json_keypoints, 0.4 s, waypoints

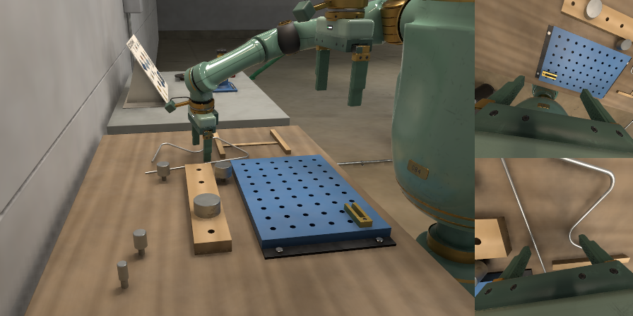R 519 -441 24, 1 -13 -99, 13 -98 13, 95. L 350 -3 281, 0 0 -100, 0 -100 0, 110. Base. Camera 701 615 436, -24 -89 -38, -96 26 0
{"right": {"points": [517.4, -425.7, 143.2, 511.6, -384.6, 16.9, 526.0, -497.5, 31.6]}, "left": {"points": [350.0, -3.1, 400.7, 350.0, -68.1, 280.7, 349.8, 61.9, 280.8]}, "base": [0.0, 0.0, 0.000]}

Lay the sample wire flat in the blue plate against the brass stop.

{"right": {"points": [517.3, -425.9, 124.4, 511.8, -384.9, -2.0, 526.3, -497.8, 12.9]}, "left": {"points": [349.9, -3.2, 400.6, 349.9, -68.1, 280.6, 349.8, 61.9, 280.6]}}
